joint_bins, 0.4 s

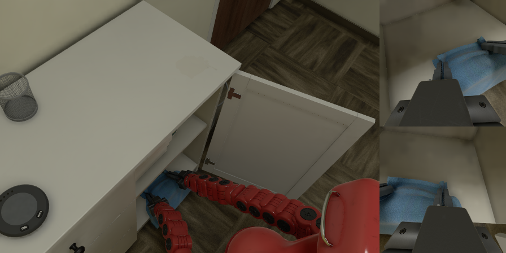R joints -24 21 -8 -3 105 0 -114, 647 289 112, 55 53 -65, 70 -72 0, 4. L joints 10 -3 18 26 15 -16 28, 548 389 112, 69 29 -66, 39 -92 0, 4. Torso joints 81. Camera -32 446 1584, 53 -16 -83, -11 -99 12

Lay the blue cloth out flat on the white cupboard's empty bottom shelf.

122 129 131 127 130 128 130 10 125 128 130 128 128 128 133 5 128
